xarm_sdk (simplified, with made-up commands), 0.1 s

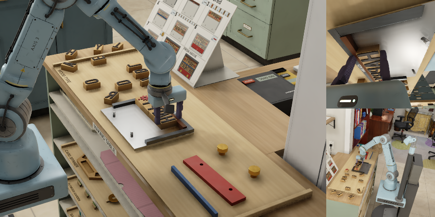R 448 -162 43, 0 -1 -100, -100 0 0, 60. Camera -199 -1320 860, 43 75 -51, 88 -48 3
arm.set_servo_cartesian([447.7, -162.2, 42.5, -180.0, -0.7, -89.9])
arm.set_gripper_position(704)

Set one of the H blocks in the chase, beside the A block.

arm.set_servo_cartesian([448.1, -161.7, 43.5, -179.9, -0.7, -90.0])
